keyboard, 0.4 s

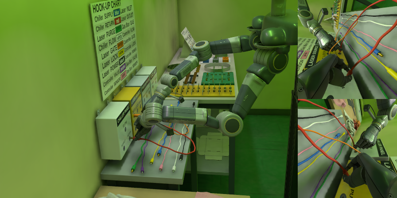R -61 644 1441, -57 81 11, -20 0 -98, 4, tips 14 33 124, 16 59 125, 6 45 62, -10 43 56, -22 42 51. L -99 642 1278, -60 78 18, -28 0 -96, 2, tips 14 -35 125, 15 -60 126, 7 -45 63, -10 -43 56, -22 -42 51. Base. Camera 730, -3 34 94, 100 8 0

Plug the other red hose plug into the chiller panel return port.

R> a7 w2 x4 L> a7 f1 w1 x2
